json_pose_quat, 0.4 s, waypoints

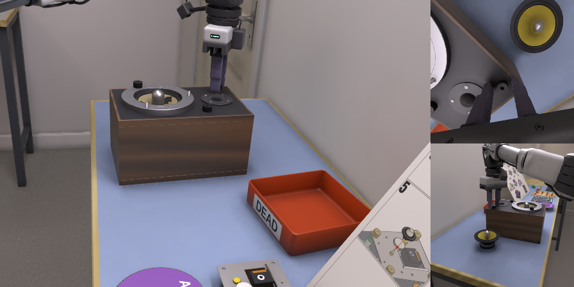R 794 -136 143, 1 0 -100, 70 71 1, 29. Base. Camera 323 -873 433, 49 75 -44, 86 -51 8
{"arm": {"position": [0.794, -0.136, 0.143], "rotation": [0.003, 0.378, 0.926, 0.004], "gripper": 0.029}, "base": [0.000, 0.000, 0.000]}

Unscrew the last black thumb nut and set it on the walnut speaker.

{"arm": {"position": [0.786, -0.135, 0.167], "rotation": [0.004, 0.573, 0.820, 0.003]}}
